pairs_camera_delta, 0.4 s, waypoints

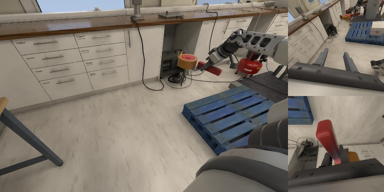R 340 -158 694, -30 40 87, -80 40 -46, 22. L -353 -11 253, 52 -18 83, 59 78 -20, 50. Base. Head -34 41. Camera 427, 0 -75 -66

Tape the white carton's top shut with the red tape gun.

R: position x=-2 y=-2 z=+0 rotation rx=+0.4 ry=-0.3 rz=+0.3 grip=-22 | L: position x=-1 y=+1 z=-1 | base forward=-4 left=+0 turn_left=-2.0
